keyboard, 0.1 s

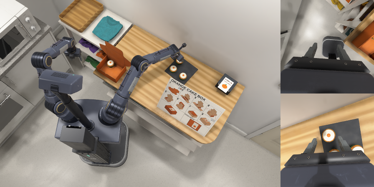R 302 1570 955, 32 90 28, 66 0 -75, 70. L -506 1534 922, 0 100 0, 100 0 -7, 66. Base. Camera 1671, 0 93 38, 100 0 0

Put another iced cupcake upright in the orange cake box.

R> d3 f1 w2
